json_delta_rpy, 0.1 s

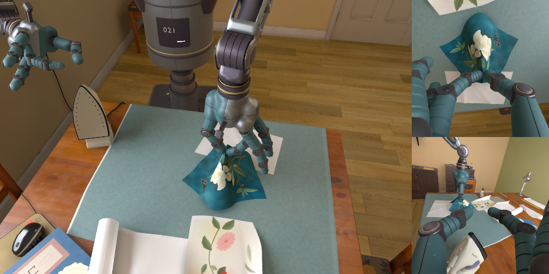R 669 -251 338, 56 83 -7, 82 -54 19, 36, tips 0 -34 231, 37 161 210, 0 31 234, -37 161 210. L 821 267 138, 0 0 -100, -28 -96 0, 0, tips 0 22 232, 37 -125 232, 0 -6 233, -37 -124 232. Camera 1454 242 859, -69 -5 -73, -7 100 0

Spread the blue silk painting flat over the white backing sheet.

{"right": {"position": {"x": 0.0, "y": 0.1, "z": 0.0}}, "left": {"position": {"x": -2.0, "y": 0.9, "z": -0.2}}}
